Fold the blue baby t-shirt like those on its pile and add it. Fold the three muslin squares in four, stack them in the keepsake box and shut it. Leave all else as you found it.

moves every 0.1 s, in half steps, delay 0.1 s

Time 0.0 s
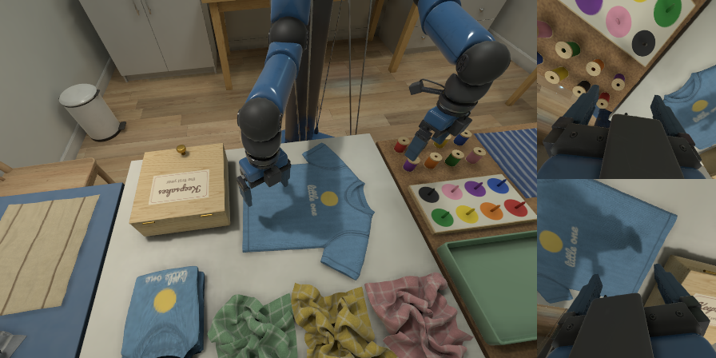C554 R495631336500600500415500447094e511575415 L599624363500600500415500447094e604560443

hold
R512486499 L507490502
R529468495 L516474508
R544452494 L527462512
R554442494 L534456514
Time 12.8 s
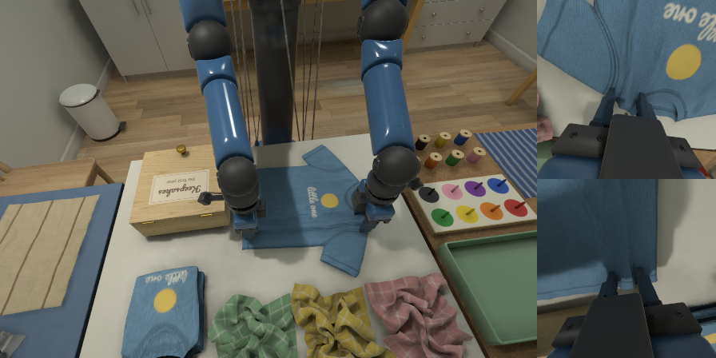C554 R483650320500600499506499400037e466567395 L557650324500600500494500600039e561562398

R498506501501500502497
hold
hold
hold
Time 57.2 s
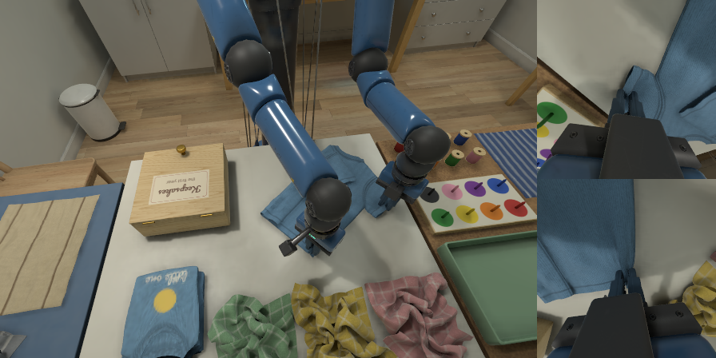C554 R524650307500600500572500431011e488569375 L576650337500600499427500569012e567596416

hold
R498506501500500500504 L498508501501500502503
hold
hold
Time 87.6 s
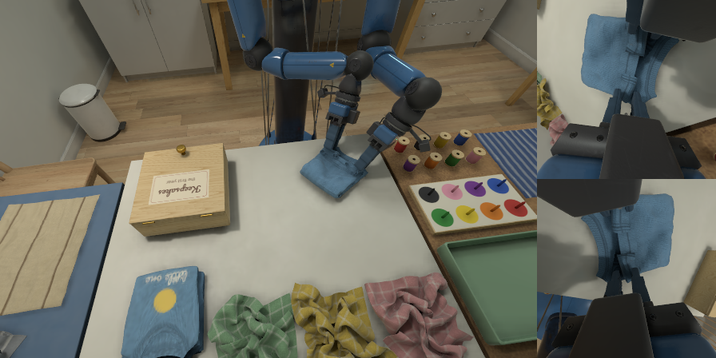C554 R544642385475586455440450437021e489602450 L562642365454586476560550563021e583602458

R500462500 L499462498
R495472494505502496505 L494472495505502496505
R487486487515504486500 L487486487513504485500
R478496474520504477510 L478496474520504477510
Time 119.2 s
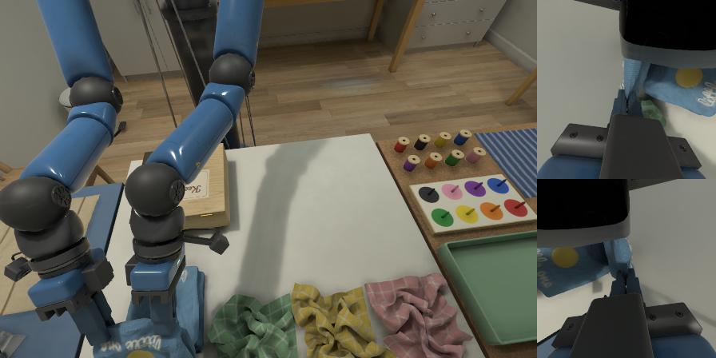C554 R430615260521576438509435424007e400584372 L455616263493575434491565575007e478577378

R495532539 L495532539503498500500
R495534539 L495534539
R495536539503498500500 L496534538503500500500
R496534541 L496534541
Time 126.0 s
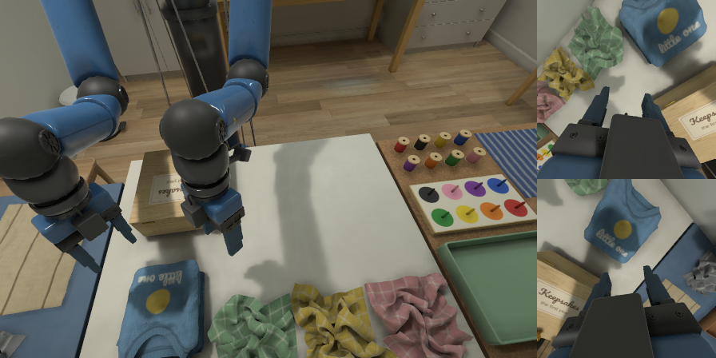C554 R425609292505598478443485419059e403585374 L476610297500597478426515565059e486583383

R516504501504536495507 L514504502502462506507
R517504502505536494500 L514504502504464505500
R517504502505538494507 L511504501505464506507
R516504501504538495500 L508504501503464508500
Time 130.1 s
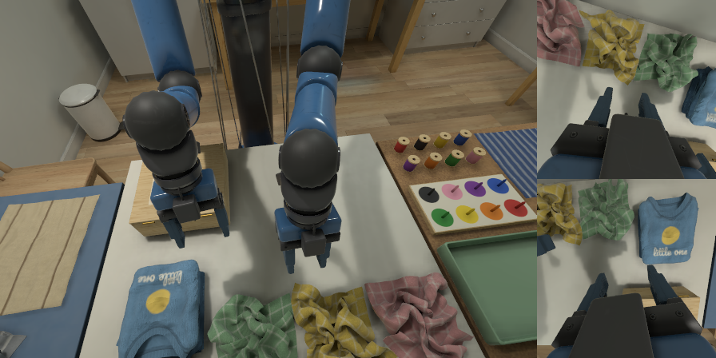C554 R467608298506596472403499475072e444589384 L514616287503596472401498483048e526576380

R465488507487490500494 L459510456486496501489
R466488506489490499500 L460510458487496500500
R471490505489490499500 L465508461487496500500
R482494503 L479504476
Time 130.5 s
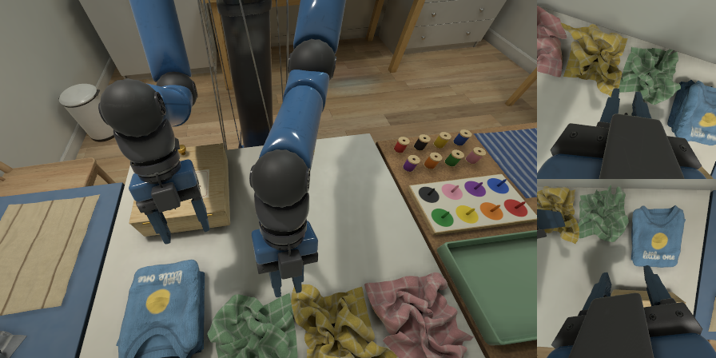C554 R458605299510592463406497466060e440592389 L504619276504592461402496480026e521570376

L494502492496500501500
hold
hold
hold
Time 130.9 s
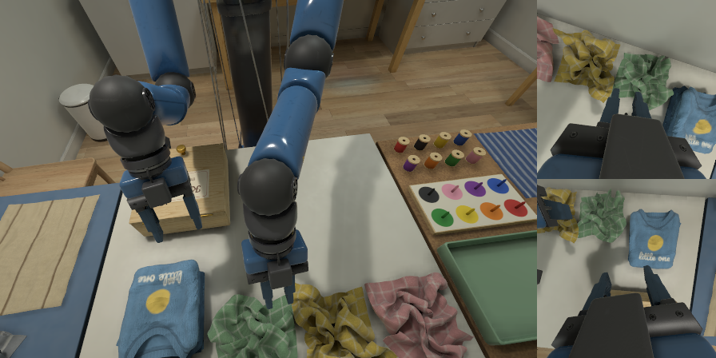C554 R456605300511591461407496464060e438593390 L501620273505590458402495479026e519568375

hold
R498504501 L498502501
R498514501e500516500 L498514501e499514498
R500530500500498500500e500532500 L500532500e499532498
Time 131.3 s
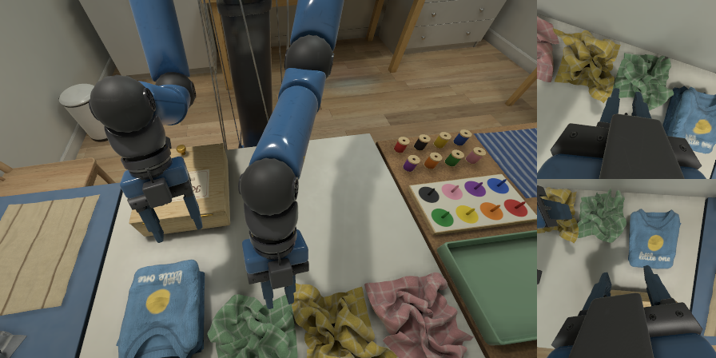C554 R456605300511591461407496464060e438593390 L501620273504590457402495479026e519568375

R500544500e498542501 L500544500e499540498
R500550500e499542506 L502548499e499538498
R500544500e500540503 L500544500e500538500
R500540500e500540500 L501540502e500538500
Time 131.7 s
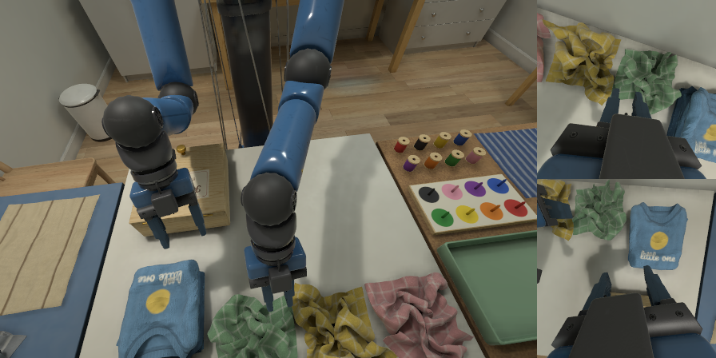C554 R456614300512591461407496463060e438601391 L501629273504590458402495479026e519576375

R500534500e502538499 L500536503e500538500
R501534502e500538500 L500534500e499536498
R500536500e500538500 L500536500e499536498
R500532500e500538497 L500532500e500538500
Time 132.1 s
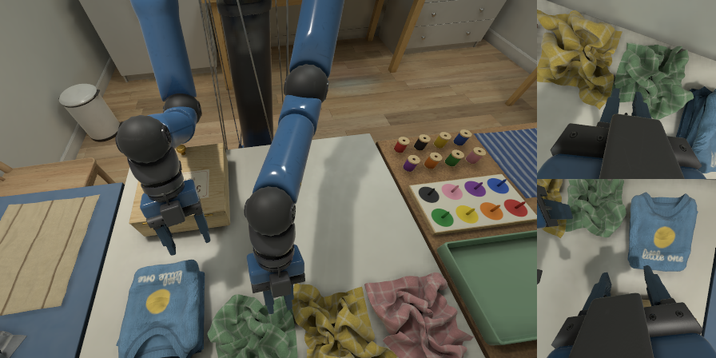C554 R456623300512591461407496463060e438610391 L501638273504590458402495479026e519584375

R500520500e501532494 L500520500e500534500
hold
hold
hold
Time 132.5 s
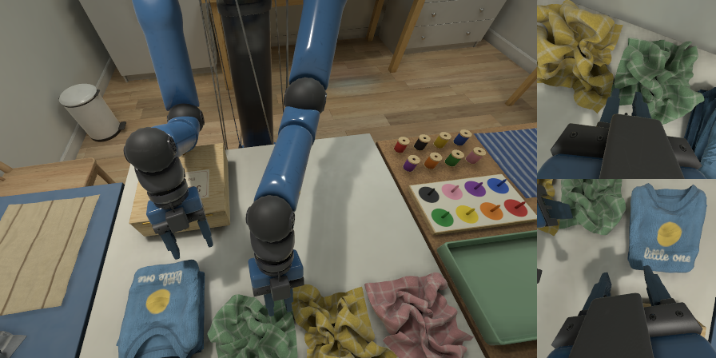C554 R456628300512591461407496463060e438616390 L501643273504590458402495479026e519591375

L500500503
hold
L500506500502498499500
L500514503502498496500
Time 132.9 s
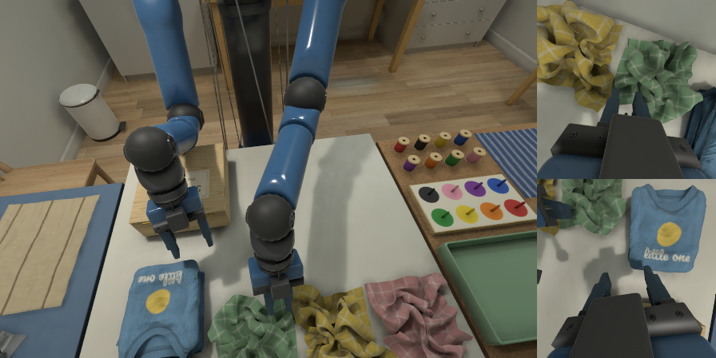C554 R456627300512591461407496463060e438615390 L501642273504590458402495479026e519591375

L498518504501498494500
L498522504502498493500
L500520503
L498518501500500497500
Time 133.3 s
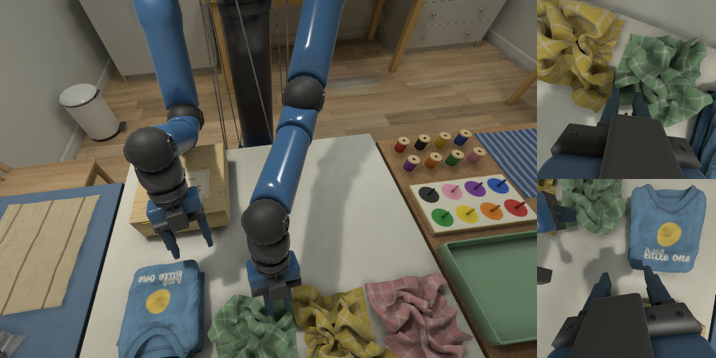C554 R456627300512591461407496463060e438615390 L501646274509591459403499477026e518589374

L500516500
L500512500
L501508502
hold
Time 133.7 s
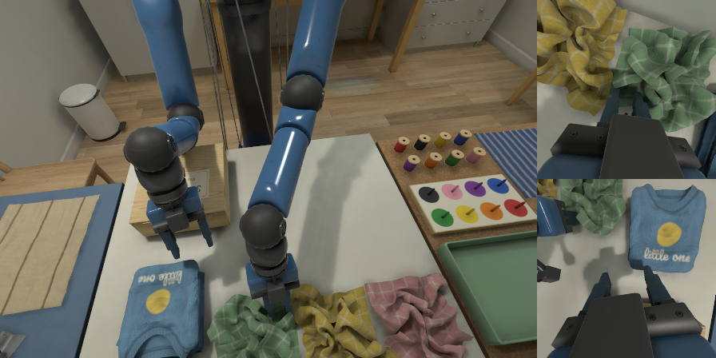C554 R456627300512591461407496463060e438615390 L501649273510591459403500477026e517588374

R500500500
L501508502500500500490
L501508502500500500490
L501508502502500499490
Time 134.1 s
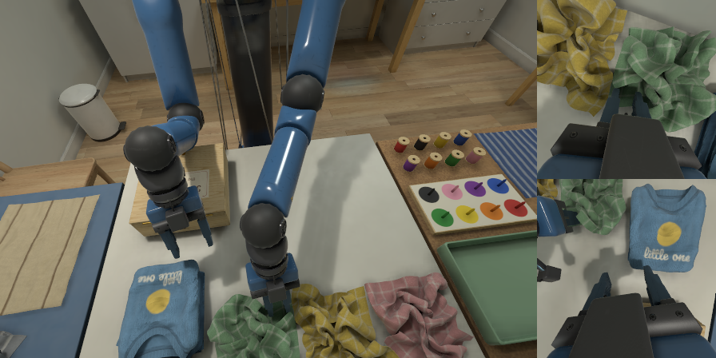C554 R456627300512591461407496463060e438615390 L501649273509590458403500477026e518589374

hold
L501508502503500500494
hold
L502508503500500500497
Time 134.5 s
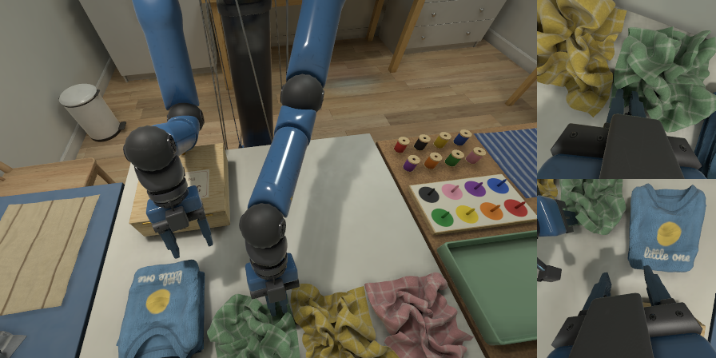C554 R456627300512591461407496463060e438615390 L501649273509591459403500478013e517588374

hold
hold
hold
L501508502502500499495
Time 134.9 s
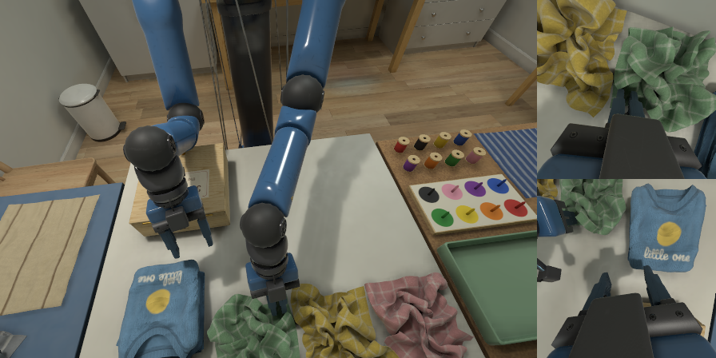C554 R456627300512591461407496463060e438615390 L501649273509590458403500478011e518589374

L501508502502500499495
hold
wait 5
L502508503503500500495
hold
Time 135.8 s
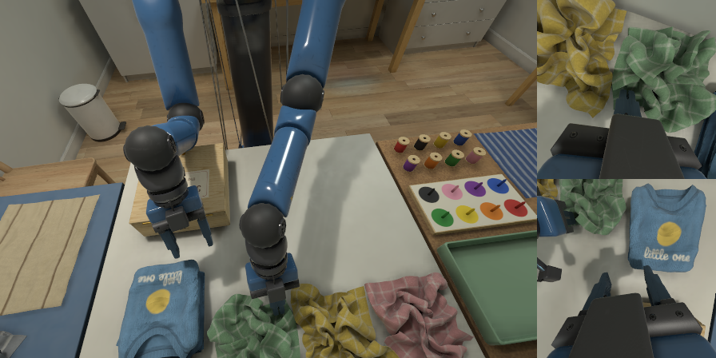C554 R456627300512591461407496463060e438615390 L501649273510590458403500478002e517589374

hold
hold
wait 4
R500498500 L502506503
R500490500e500490500 L502498503e500492500
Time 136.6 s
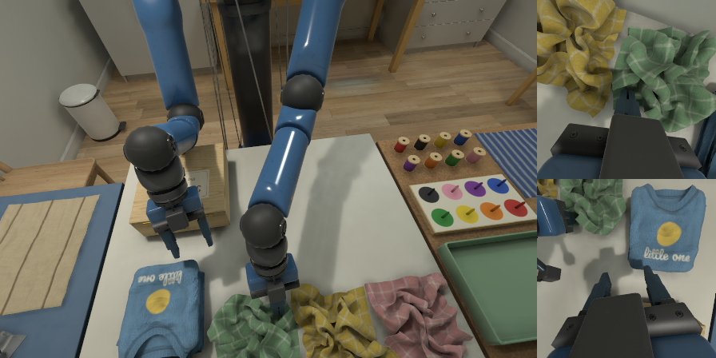C554 R456627300512591461407496463060e438615390 L501649273509591459403500478002e518588374

R500480500e500478500 L501486502e500480500
R500470500e500468500 L500470500e500468500
R500460500e500462500 L500458500e500464500
R500450500e500458497 L500450503e500464503
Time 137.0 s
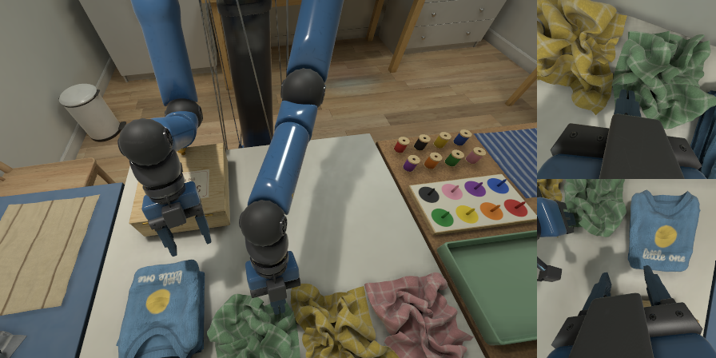C554 R456622300512591461407496463060e438612390 L501645273509591459403500478002e518584374

R500450500e502458496 L501450502e500462503
R500456500e500460500 L500458500e500460500
R500460500e501460502 L500460500e500460500
R500460500e501460502 L500460500e498460501
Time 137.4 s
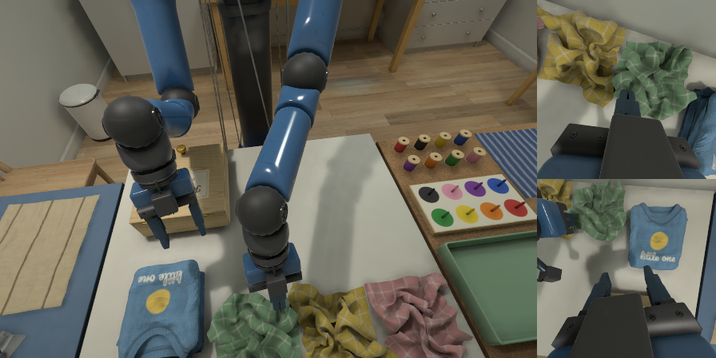C554 R456612300512591461407496463060e438602389 L501635274510591459403500478002e518576374

R500462503e500460503 L500462500e500460500
R500460503e500460503 L500460500e500460500
R500458500e500460500 L500456500e498460501
R500460500e500460500 L500458500e498462501
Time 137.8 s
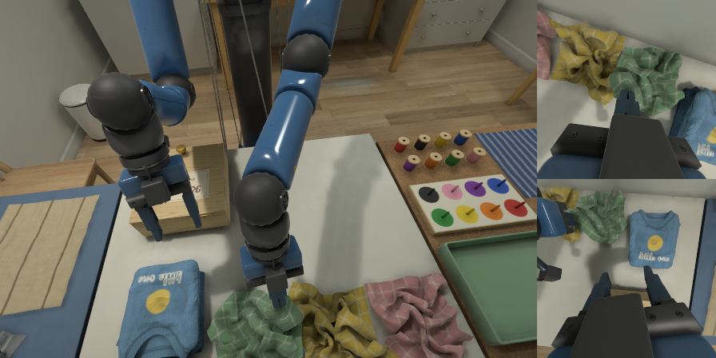C554 R456603300512591461407496463060e438594389 L501626274509591459403500478002e518567374

R500464500e501462502 L500464500e498462501
R500464500e500462503 L500466500e498462501
R500462500e501462502 L500460500e498462501
R500462500e501462502 L498460501e498462501
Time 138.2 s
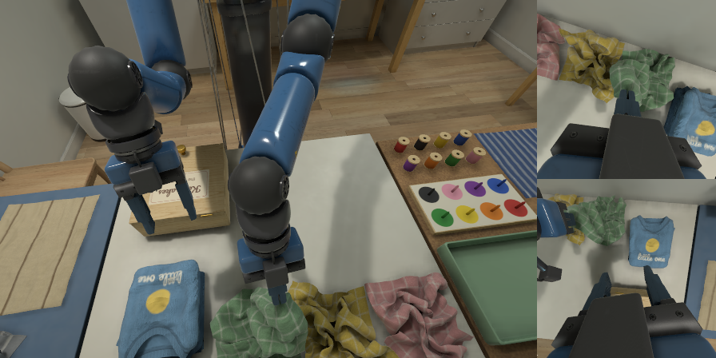C554 R456594300512591461407496463060e438585389 L501618274510591459403500478002e518558374

R501460502e501462502 L498462501e498462501
R501460502e501462502 L500462500e500462500
R500462500e501462502 L500462500e501462502
R500462500e500462500 L500462500e501462502
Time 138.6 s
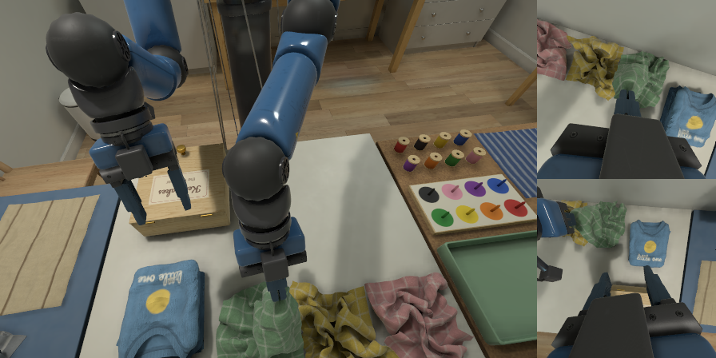C554 R456586300512591461407496463060e438576389 L501609274509591459403500478002e518550374

R498460501e500462500 L501460502e501464502
R498462501e501462502 L500460500e501462502
R500464500e500462503 L500464500e500462500
R500468500e501464504 L500468500e500462500
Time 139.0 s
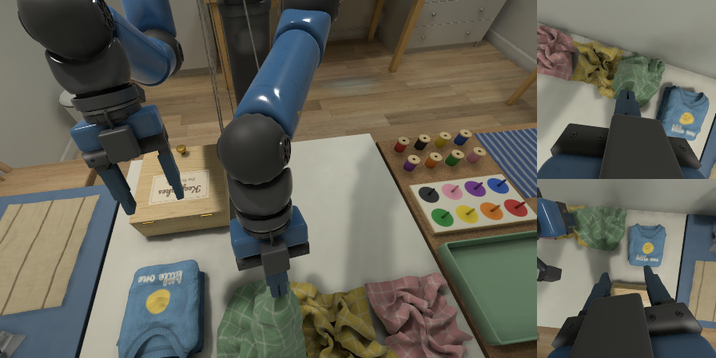C554 R456577300512591461407496463060e438568389 L501601274509591459403500478002e518542374

R500478500e499468506 L500476500e500466500
R500488500e499482506 L500488500e500480500
hold
hold
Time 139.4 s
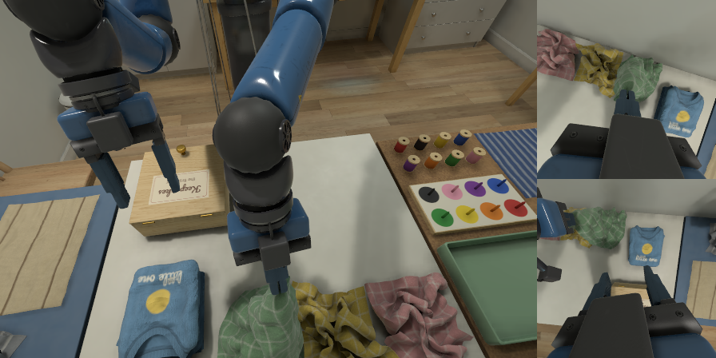C554 R456574300512591461407496463060e438562390 L501597274509591459403500478002e518534374

L500498500
hold
hold
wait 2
R502506506501488504500 L509480511494500499500
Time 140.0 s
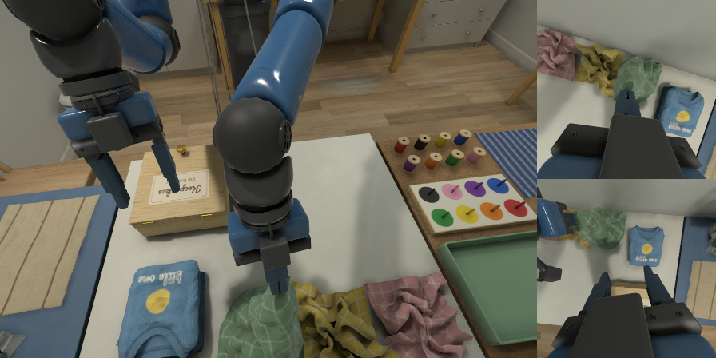C554 R456574300512591461407496463060e438562390 L501597274509591459403500478002e518535374

R501516512503476508500 L517460522492502499500
R502520516504470509500 L521448531492504499500
R502520516504470509500 L525442536492504499500
R503522518504472509500 L529440538493504498500
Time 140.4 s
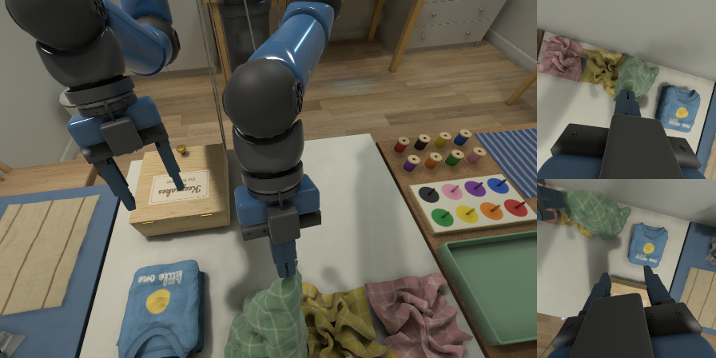C554 R456577302513593465415492447060e438562391 L504588279509588454402499480002e520544381

R503524518503472508500 L529440538493504498500
R503524518503470508500 L529444538493502498500
R502524516503470508500 L529452541493502498500
R505524516502468506500 L532458546493502498500
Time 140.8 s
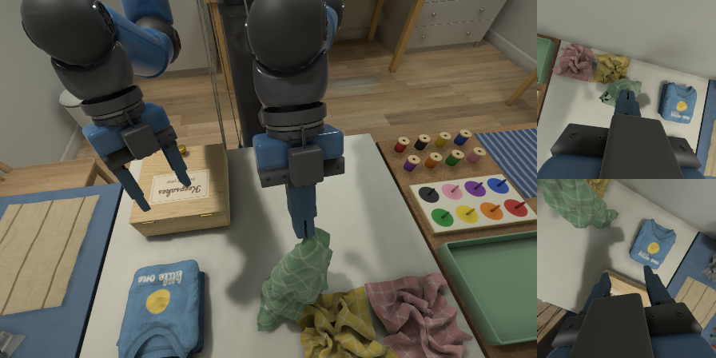C554 R457582306514595471430489430060e437563393 L511575287509585449402500482002e524552389

R507524520502466503500 L534462552494504499500
R509524521502466503500 L537464558494504499500
R510524520502466503500 L537466562494502499500
R511526521501466502500 L539470564494502499500
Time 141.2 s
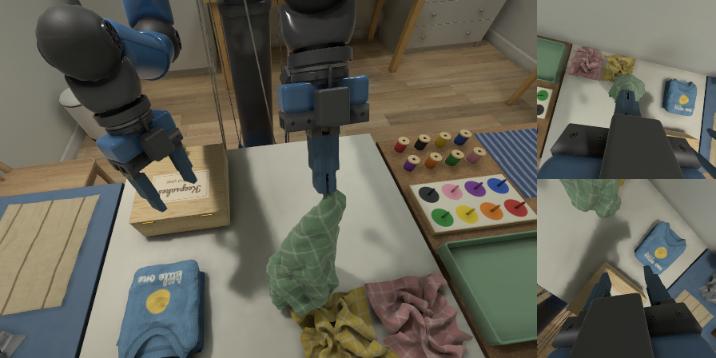C554 R458587309518595476447489416060e437564395 L517568297508583445401500485002e528558398

R511524521503466500500 L539472564496502498500
R512522519504466502500 L536474560496502498500
R512520516501466502500 L534476554494502499500
R508518514501466502500 L528480547494502499500
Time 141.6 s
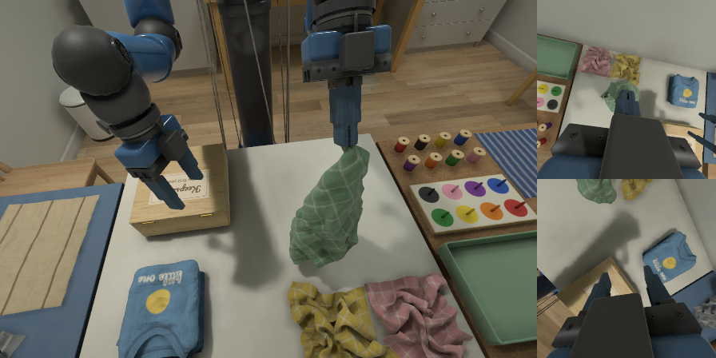C554 R461593314522596484475490404060e437565397 L526561313508580441401500486002e531564407

R506514511503468500500 L524484537496502498500
R505506506503480500500 L513492520
R501502502 L502498506
hold
